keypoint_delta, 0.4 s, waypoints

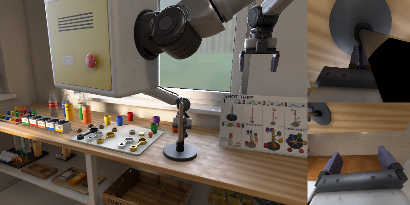R 373 56 754, 0 100 0, 96 0 -28, 94. L 143 431 1000, -7 97 -25, -97 0 25, 7. Base. Camera 1294, 0 23 97, 100 0 0

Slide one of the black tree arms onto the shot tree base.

R500500500 L501502500480500506521500496 B500500500
